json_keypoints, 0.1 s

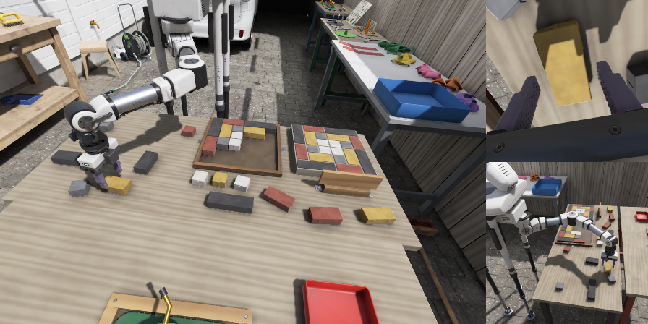R 860 -71 853, -1 -1 -100, -99 10 1, 64. Base. Camera 1328 365 1405, -74 -2 -68, -9 99 6
{"arm": {"points": [861.1, -70.0, 972.6, 902.0, -75.1, 852.4, 818.8, -66.5, 852.8]}, "base": [0.0, 0.0, 0.000]}

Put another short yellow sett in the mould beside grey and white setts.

{"arm": {"points": [861.0, -69.8, 957.4, 902.3, -75.0, 837.4, 819.1, -66.5, 837.5]}, "base": [-0.2, 0.1, 0.000]}
